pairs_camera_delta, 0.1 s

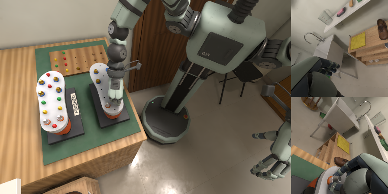R -114 17 619, -14 52 84, 0 85 -53, 3, tips 12 28 104, 14 52 106, 6 36 56, -8 34 50. L 292 147 386, -15 51 84, 38 -76 53, 81, tips 13 10 103, 18 -89 104, 3 -89 105, -11 -90 102. Base. Camera 737, 15 -52 -84

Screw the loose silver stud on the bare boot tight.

R: position x=+0 y=-1 z=+1 rotation rx=-3.3 ry=+12.9 rz=+21.8 grip=-3 thumb thumb_x=+3 thumb_y=+12 thumb_z=-4 index index_x=+1 index_y=-13 index_z=-4 middle middle_x=+0 middle_y=+0 middle_z=-1 ring ring_x=+0 ring_y=+0 ring_z=-1 | L: position x=+0 y=+0 z=+0 rotation rx=-0.1 ry=-0.1 rz=+0.0 | base forward=+0 left=+0 turn_left=+0.0
